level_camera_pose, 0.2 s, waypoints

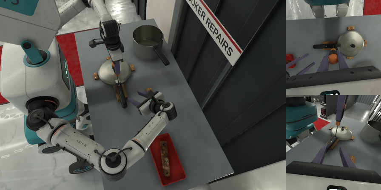R -21 844 491, -55 57 60, 73 0 68, 54. L -117 771 610, 0 100 1, -39 -1 92, 29. Base. Camera 971, 2 86 51, 100 -2 0
R495711373445557560573500568054 L471693403500600501461499592029 B500500500

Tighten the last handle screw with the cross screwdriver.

L471690402500600500468500595019
